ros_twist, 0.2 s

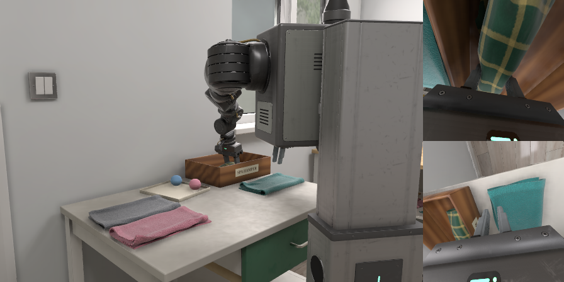R 678 -87 86, 14 10 -99, -82 -55 -17, 18. L 723 101 46, 14 -21 -97, 83 56 0, 48. Base. Camera -784 442 410, 98 -16 -15, -16 -99 0

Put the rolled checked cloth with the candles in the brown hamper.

right_twist: {linear: {x: 0.000, y: 0.000, z: 0.000}, angular: {x: 0.00, y: 0.00, z: 0.00}}
right_gripper: {position: 0.018}
left_twist: {linear: {x: -0.004, y: -0.002, z: -0.014}, angular: {x: 0.01, y: -0.02, z: 0.00}}
left_gripper: {position: 0.043}
cmd_vel: {linear: {x: 0.000, y: 0.000}, angular: {z: 0.00}}
